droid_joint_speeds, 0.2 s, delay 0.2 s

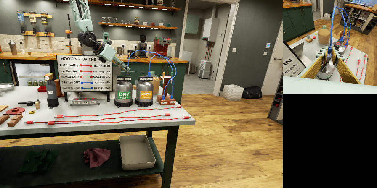R joints -45 45 123 17 -42 -4, 718 592 282, 70 42 -58, 51 -86 0, 17. Torso joints 225. Camera 613 -580 497, 18 93 -33, 98 -18 5

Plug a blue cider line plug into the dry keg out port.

[-0.03, 0.15, 0.06, -0.02, -0.41, 0.05, 1.00, 0.000]
